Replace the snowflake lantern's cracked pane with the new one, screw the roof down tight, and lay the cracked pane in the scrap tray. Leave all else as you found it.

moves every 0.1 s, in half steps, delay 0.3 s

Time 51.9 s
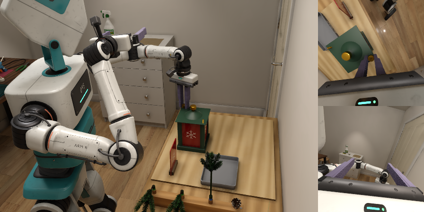C530 R463578524523507597597491478128e466634418 L516685565500600499416500554022e457628610

L500498498500384500500
L500498498500384500500
L500498498500386500500
L500498498500386500500
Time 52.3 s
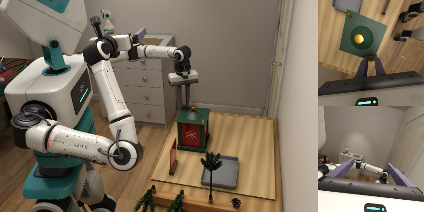C530 R463578525523507597597491478128e466634418 L516685565500600499405500469022e457628610

L500498500500384500500
L500498500500384500500
L500498500500386500500
L500498500500386500500
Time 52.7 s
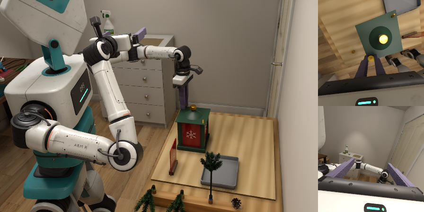C530 R463578524523507597597491478128e466634418 L516685565501600500464500407022e457629610

L500498500500384500500e502496498
L500498500500384500500
L500498500500384500500
L500498500500384500500
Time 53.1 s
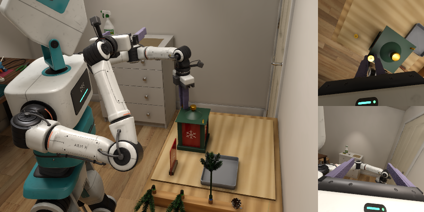C530 R463578524523507597597491478128e466634418 L516685565501600500550500413022e457630610

L500498500500386500500
L500498500500386500500
L500498500500392500511
L500498500500434500500
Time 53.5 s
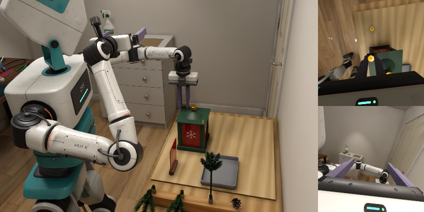C530 R463578524523507597597491478128e466634418 L516685565500600500599500484022e457630610

L500498500500478500500
hold
L498500500
hold
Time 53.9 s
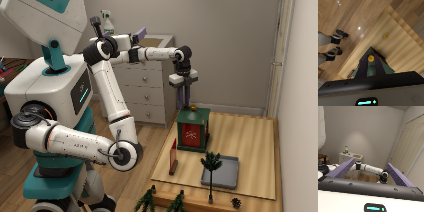C530 R463578524523507597597491478128e466634418 L516685565500600500585500553022e457631609

hold
L500502500500548500500
L500502500500596500500
L500500500500610500500
L500500500500610500500
